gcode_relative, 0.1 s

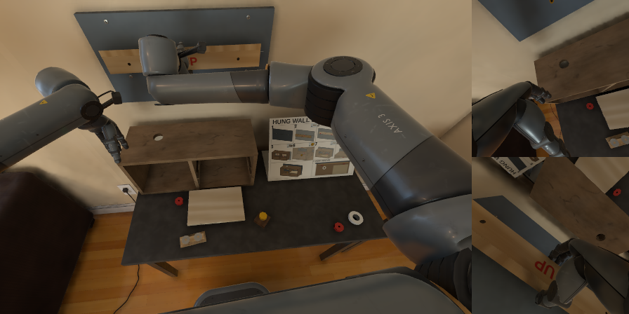R 756 54 522, 100 -6 3, 3 -1 -100, 65, tips 17 7 124, 27 88 125, 6 88 125, -16 88 121. L 552 280 356, -45 -13 -88, -84 -27 47, 96, tips 17 13 122, 29 -106 123, 6 -107 125, -18 -107 121. Base. Head -9 52. Camera 125 -11 810, 61 -9 -78, -15 -99 0

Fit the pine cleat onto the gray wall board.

T1 G91 G1 X1.8 Y-0.1 Z0.0 A0.0 B0.0 C0.0 S50.0
